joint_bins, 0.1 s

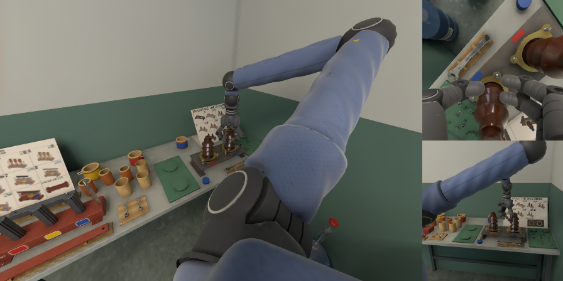R joints 42 128 -59 117 -68 19 85, 267 -822 171, 1 -1 -100, 100 10 1, 25, tips 0 -24 158, 15 22 160, -15 23 161. Torso joints 613. Base. Head -68 32. Camera 85 -92 641, 32 -78 -53, -93 -38 0

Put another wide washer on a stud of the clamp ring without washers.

127 132 132 123 123 134 133 41 128 128 128 128 128 128 128 128 128 128 128 128 128 128 128
